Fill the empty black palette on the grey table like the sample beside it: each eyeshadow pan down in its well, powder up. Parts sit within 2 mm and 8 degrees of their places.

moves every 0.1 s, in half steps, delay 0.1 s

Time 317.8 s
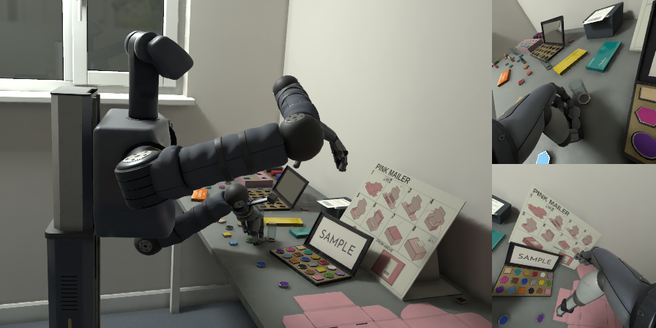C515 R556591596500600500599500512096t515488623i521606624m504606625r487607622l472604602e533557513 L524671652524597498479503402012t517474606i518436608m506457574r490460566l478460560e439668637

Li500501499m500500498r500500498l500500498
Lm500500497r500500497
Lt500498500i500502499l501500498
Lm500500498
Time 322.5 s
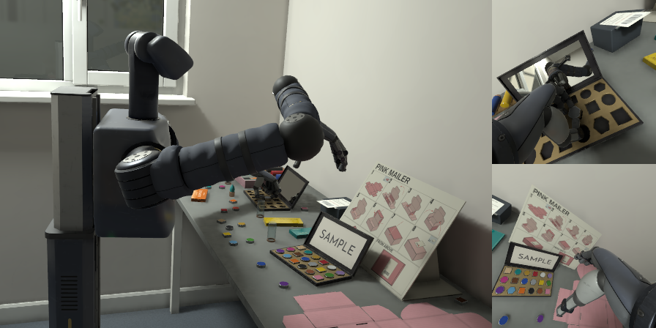C515 R556591597500600500599500512096t515488623i521606624m504606625r487607622l472604602e533557513 L535668753510597478404504474011t517473606i518436608m506456570r490460563l479460557e457630698

L500500500
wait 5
Li500501500
Lt499500500i500501500
Lt500502500i500499500
Lt500504501i500497500
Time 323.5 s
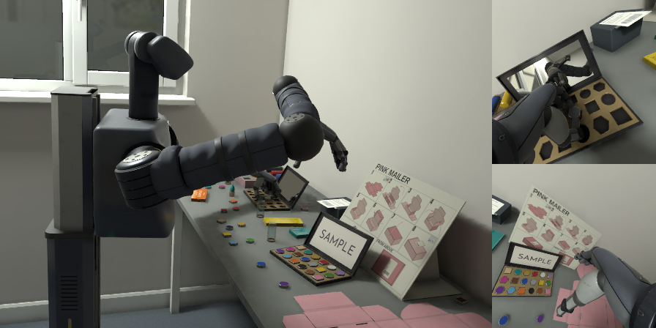C515 R556591597500600500599500512096t515488623i521606624m504606625r487607622l472604602e533557513 L535668753510597478404504474011t517473606i517436608m506456570r490460563l479460557e457631698

Lt500505501i500496499
Lt499504500i499494500m500500501r500500501l500500501
Lt499501499m500500502r500500502
Lt500500499m500500503l500500502
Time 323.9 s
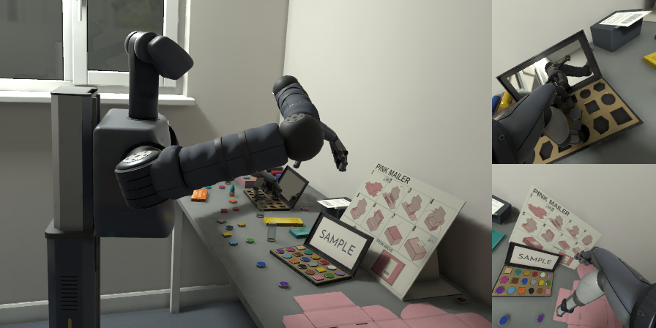C515 R556591597500600500599500512096t515488623i521606624m504606625r487607622l472604602e533557513 L535668753510597478404504474019t517478607i517432608m506456570r490460563l479460557e457631698

Li500499500r500500502
L500496500m500500502
L500492500
L498484499
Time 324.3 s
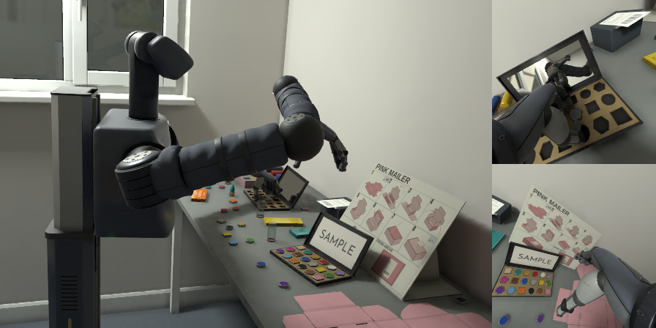C515 R556591597500600500599500512096t515488623i521606624m504606625r487607622l472604602e533557513 L535668753510597478404504474020t517478606i517429608m506457574r490460566l479461559e457631698

L498476496500496500500
L494468492502490501500
L489472485502482501500
L483486480502474501500
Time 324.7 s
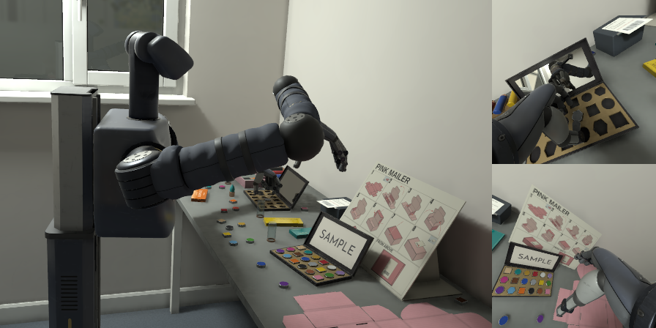C515 R556591597500600500599500512096t515488623i521606624m504606625r487607622l472604602e533557513 L534662752510597479405503469020t517478606i517429608m506457574r490460566l479460559e455631698

L478498476503468503500
L472502474503466503500
L468500473504464501500
L463498473505462504500
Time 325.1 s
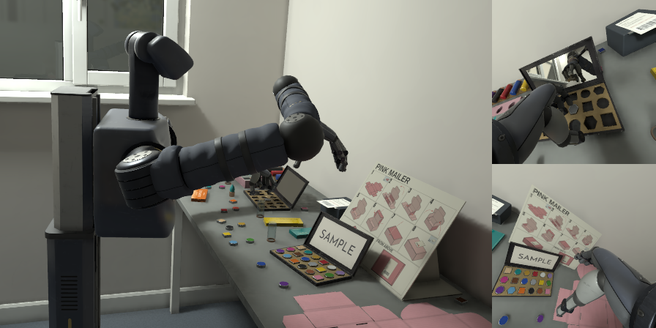C515 R556591597500600500599500512096t515488623i521606624m504606625r487607622l472604602e533557513 L529662747514598484415503448020t517478606i517429608m506457574r490460566l479460559e445638694

L457494473505462504500e465536464
L451490471505464504500
L445488463505464507500
L439486458505464510500
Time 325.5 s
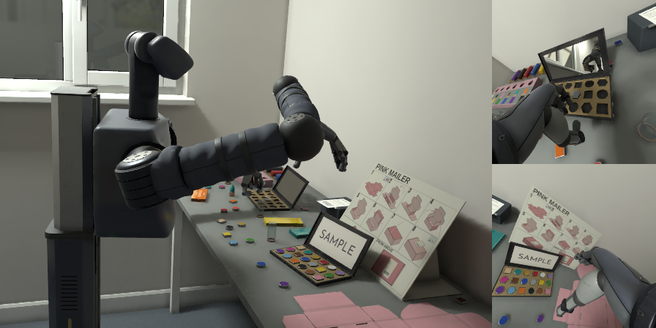C515 R556591597500600500599500512096t515488623i521606624m504606625r487607622l472604602e533557513 L519660741515599492433504426020t517478606i517429608m506457574r490460566l479460559e437646687

L438488449505464510500
L440490441505466510500
L446490440504466511500
L455488445502464510500
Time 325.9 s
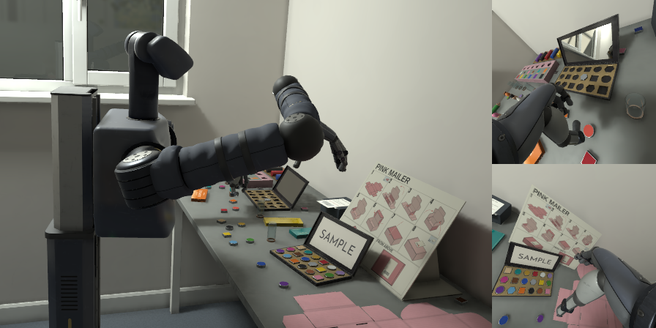C515 R556591597500600500599500512096t515488623i521606624m504606625r487607622l472604602e533557513 L505657730510600500454505411020t517478606i517429608m506457574r490460566l479460559e429652679

L464484456501464508500
L472480465499464507500
L478478473499464507500
L481482479499464507500
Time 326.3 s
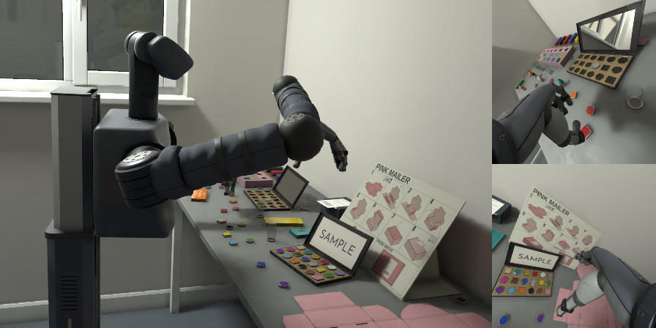C515 R556591597500600500599500512096t515488623i521606624m504606625r487607622l472604602e533557513 L497653722505600503480504402020t517478606i517429608m506457574r490460566l479460559e428654675

L485502484499464507500
L488536487499468504500
L489560491497476503500
L494568495499488502500e479514469
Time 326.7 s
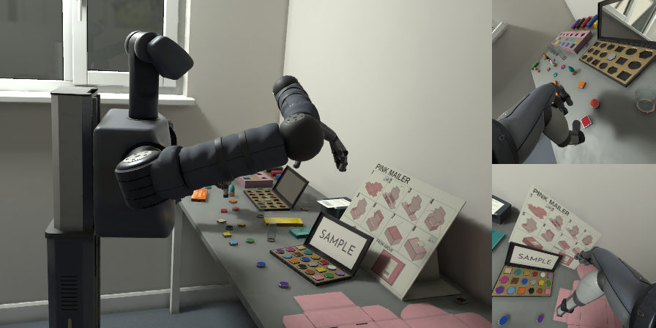C515 R556591597500600500599500512096t515488623i521606624m504606625r487607622l472604602e533557513 L494657719501600504505504400020t517478606i517429608m506457574r490460566l479460559e432656674

L498554499502496501500
L498536499
L500518500500500500500
hold
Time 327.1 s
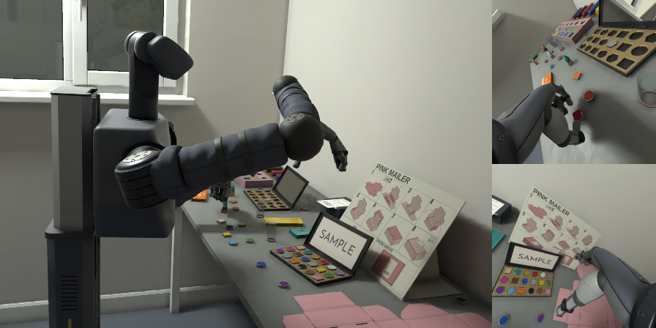C515 R556591597500600500599500512096t515488623i521606624m504606625r487607622l472604602e533557513 L493667718500600504508504400020t517478606i517429608m506457574r490460566l479460559e428658668

hold
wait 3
L498514499500498500500t501495500i501505500
L497526497
L497522497500498500500t500496500i500505500
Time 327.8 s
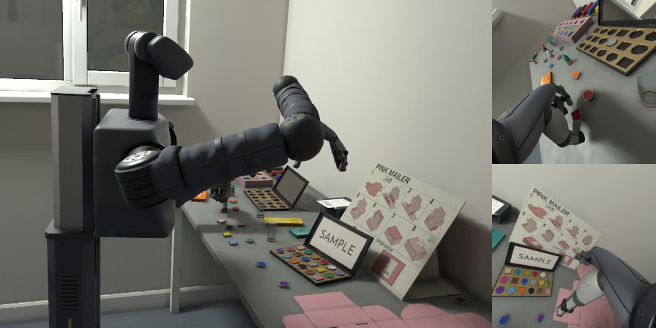C515 R556591596500600500599500512096t515488623i521606624m504606625r487607622l472604602e533557513 L493668718500600504509504400019t517477606i517430608m506457574r490460566l479460559e428658667

L498510499t500498500i500505500
Li501505500
Lt500498500i501505500
Lt500501500i500501499
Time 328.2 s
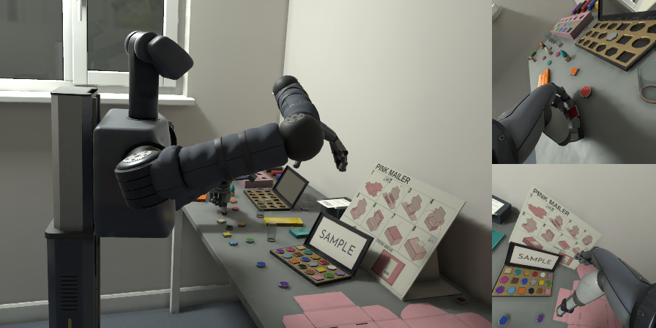C515 R556591596500600500599500512096t515488623i521606624m504606625r487607622l472604602e533557513 L493671718500600504510504401011t517473606i518436608m506457574r490460566l479460559e427659666

Lm500500498r500500498l500500499
Lt500500499m500500497l500500498
Lt500497499i500503499r500500497
L500498500m500500498r500499498
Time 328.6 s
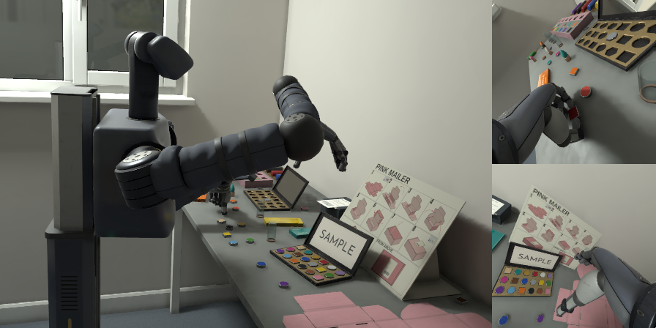C515 R556591597500600500599500512096t515488623i521606624m504606625r487607622l472604602e533557513 L493671718500600504510504401012t517474606i518436608m506457572r490460564l479460558e427659666

L500488500t500498500
L503474503l501500499
L514462515500502500500
L528458529500504500500
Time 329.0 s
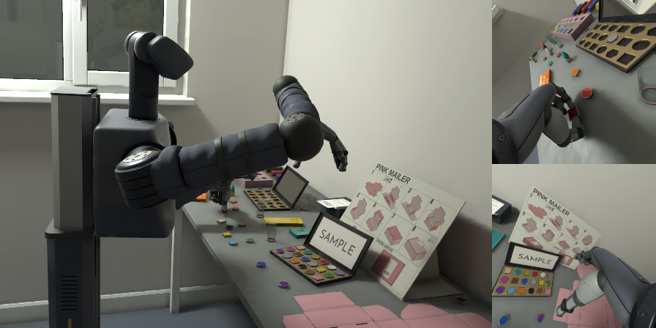C515 R556591597500600500599500512096t515488623i521606624m504606625r487607622l472604602e533557513 L493669718500600504510504401010t517472607i518437608m506457570r490459563l479460557e428659667

L549470547500508500500e546478550
L564488560500508500500e553474548
L574498564e564474542
L580498561500500500500e574474537
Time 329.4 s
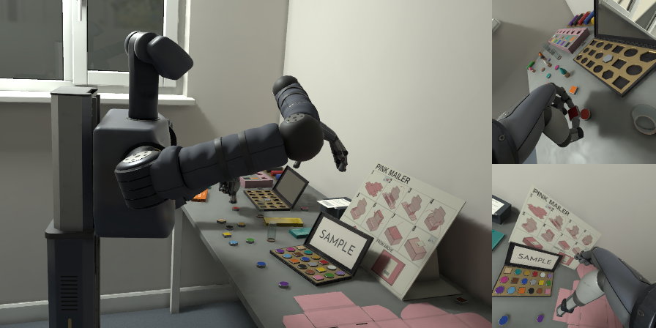C515 R556591596500600500599500512096t515488623i521606624m504606625r487607622l472604602e533557513 L503663727500600504505504400010t517472607i518437608m506457570r490459562l479460556e438655676

L582498558500494500500e582472531
L584500556501488498500e588468526
L584500556501482498500
L584498556501478498500
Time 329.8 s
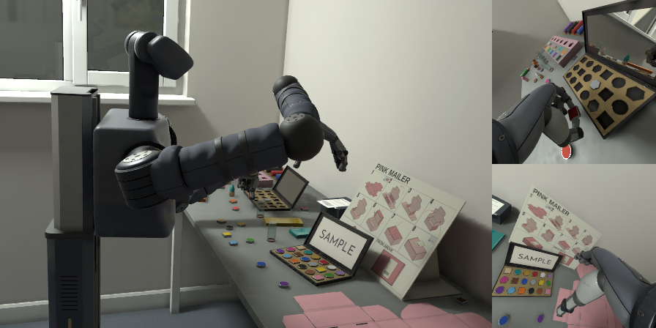C515 R556591596500600500599500512096t515488623i521606624m504606625r487607622l472604602e533557513 L520663740499600503509503400010t517472607i518437608m506457570r490459562l479460556e455648683

L582488555501478498500
L580486551501480498500
L562504538501486498500
L541524522501490498500
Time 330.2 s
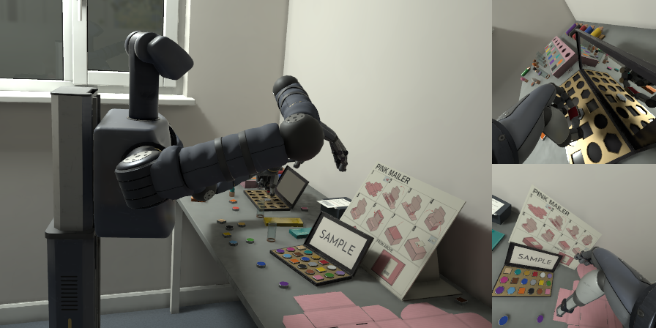C515 R556591597500600500599500512096t515488623i521606624m504606625r487607622l472604602e533557513 L537661752499600502525503403010t517472607i518437608m506457570r490459562l479460556e477636686

L519530511
L507522504
hold
hold
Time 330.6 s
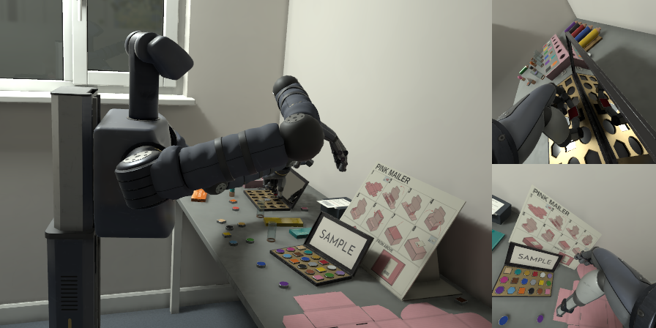C515 R556591597500600500599500512096t515488623i521606624m504606625r487607622l472604602e533557513 L543666755499600503529503404010t517472607i518437608m506457570r490459562l479460556e484632685

hold
hold
hold
hold
L500500500
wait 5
L500506500500502500500
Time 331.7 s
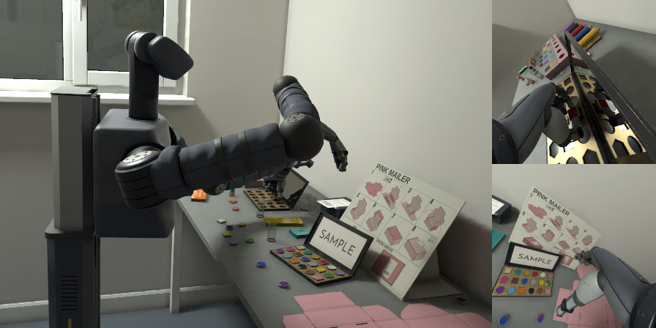C515 R556591597500600500599500512096t515488623i521606624m504606625r487607622l472604602e533557513 L543666755499600503529503404010t517472607i518437608m506457570r490459562l479460556e484632685

L500512497500504500500
L500510497
hold
hold
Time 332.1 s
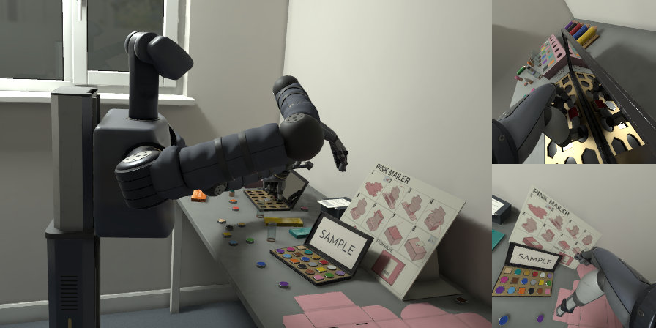C515 R556591597500600500599500512096t515488623i521606624m504606625r487607622l472604602e533557513 L543668755499600503527503404010t517472607i518437608m506457570r490459562l479460556e483633684

Li500502500
Li500501500
Lt500501500i500499500
Lt500503500i500498499
Lt500505501i500497499
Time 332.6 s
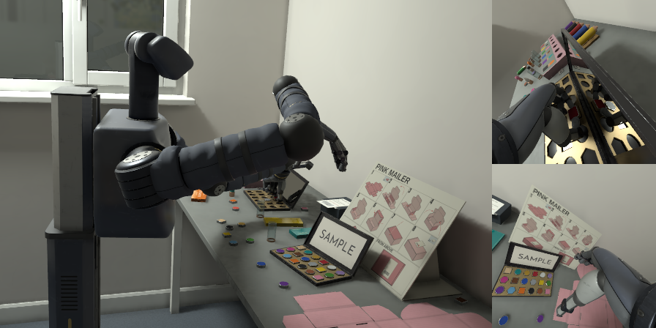C515 R556591597500600500599500512096t515488623i521606624m504606625r487607622l472604602e533557513 L543668755499600503527503404011t517472607i517436609m506457570r490459562l479460556e483633684

Lt499505500i499496499
Lt499503500i499495500m500500502r500500502l500500501
Lm500500503l500500502
hold
